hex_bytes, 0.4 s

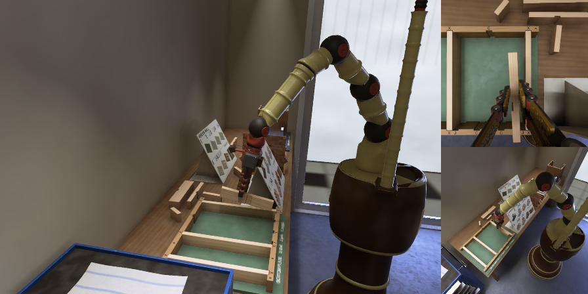R 99 558 1182, -20 98 5, 18 -1 98, 18. Base. Camera 1506, 1 30 95, 100 -2 0

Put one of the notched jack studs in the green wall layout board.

7C28139058235FC6A4F00800800800
